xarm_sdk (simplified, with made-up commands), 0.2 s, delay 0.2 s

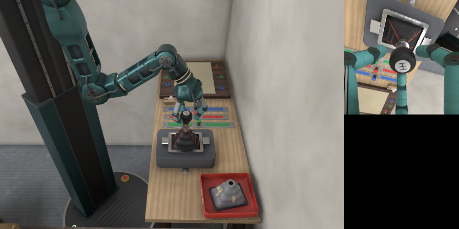R 359 200 211, 0 -1 -100, -90 -43 1, 54, tips 0 -36 152, 30 17 152, -31 18 152. Base. Camera 772 -413 883, -46 58 -67, 79 61 -1
arm.set_servo_cartesian([358.6, 200.4, 210.8, 179.7, -0.3, -64.5])
arm.set_gripper_position(310)
arm.move_thumb(0.0, -35.7, 151.8)
arm.move_index(29.9, 17.3, 151.7)
arm.move_middle(-30.7, 17.7, 151.6)
base.move(0.0, 0.0, 0.0)

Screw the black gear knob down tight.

arm.set_servo_cartesian([359.1, 200.1, 210.8, 179.8, -0.2, -64.6])
arm.set_gripper_position(257)
arm.move_thumb(0.0, -29.3, 152.5)
arm.move_index(25.4, 15.0, 152.4)
arm.move_middle(-26.7, 15.7, 152.1)
